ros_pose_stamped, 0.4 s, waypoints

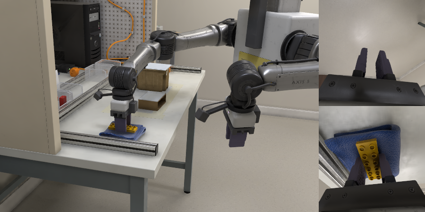R 652 28 39, 0 0 -100, -64 -76 0, 31. L 484 425 139, -13 -21 -97, -32 -92 24, 22. Base. Camera 1013 1081 521, -40 -85 -34, -91 42 3
right_pose: {position: {x: 0.6520, y: 0.0278, z: 0.0388}, orientation: {x: -0.939, y: 0.343, z: 0.000, w: 0.000}}
right_gripper: {position: 0.0308}
left_pose: {position: {x: 0.4845, y: 0.4249, z: 0.1388}, orientation: {x: 0.978, y: -0.167, z: -0.047, w: 0.116}}
left_gripper: {position: 0.0217}
base: {forward: 0.0000, left: 0.0000, turn_left: 0.000}

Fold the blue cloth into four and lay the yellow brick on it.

right_pose: {position: {x: 0.6520, y: 0.0278, z: 0.0328}, orientation: {x: -0.938, y: 0.346, z: -0.002, w: 0.001}}
right_gripper: {position: 0.0478}
left_pose: {position: {x: 0.4855, y: 0.4238, z: 0.1382}, orientation: {x: 0.978, y: -0.167, z: -0.046, w: 0.119}}
base: {forward: -0.0002, left: 0.0001, turn_left: 0.000}
